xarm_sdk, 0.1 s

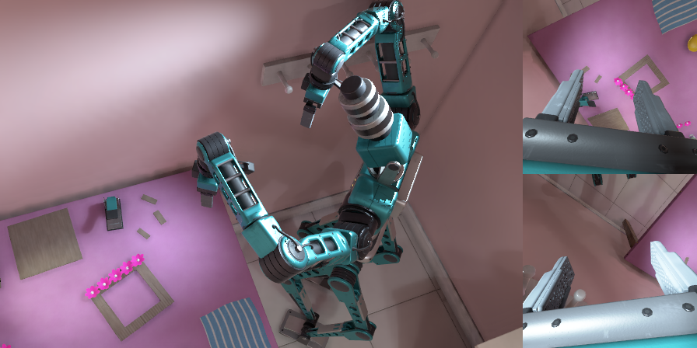R 283 -48 490, 0 0 -100, 0 100 0, 94. L 429 281 432, 0 0 -100, -22 98 0, 62. Camera 143 920 1747, 12 -49 -86, -91 -41 10
right.set_servo_cartesian([282.8, -47.7, 489.8, 180.0, 0.0, -180.0])
right.set_gripper_position(850)
left.set_servo_cartesian([428.6, 281.1, 432.2, -180.0, -0.1, -167.4])
left.set_gripper_position(561)

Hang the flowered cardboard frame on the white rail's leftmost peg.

right.set_servo_cartesian([284.7, -48.9, 493.8, 180.0, 0.0, -180.0])
left.set_servo_cartesian([437.6, 293.9, 412.2, -180.0, -0.1, -158.4])
